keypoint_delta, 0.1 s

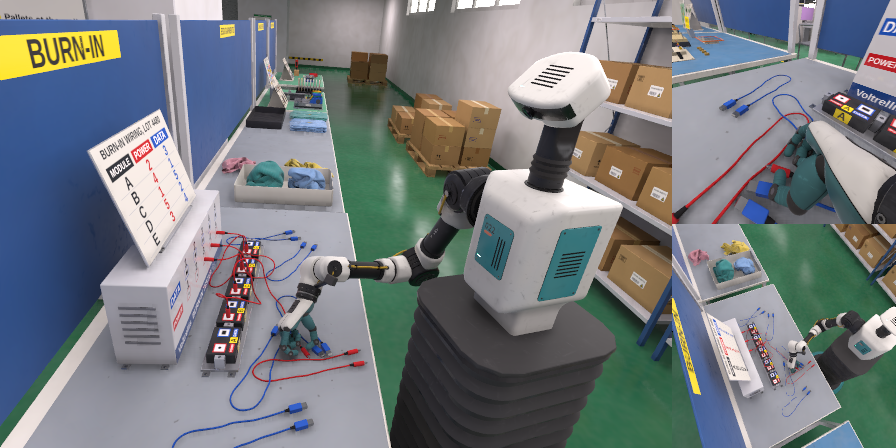R -27 764 780, 31 84 -45, -82 0 -57, 11, tips 20 28 106, 18 65 108, 6 44 74, -10 41 66, -21 39 60. Base. Camera 1619, 3 44 90, 100 -8 0

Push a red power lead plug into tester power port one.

R494505495497500498504500503t498500501i500500500m500500500l501500499 B500500500
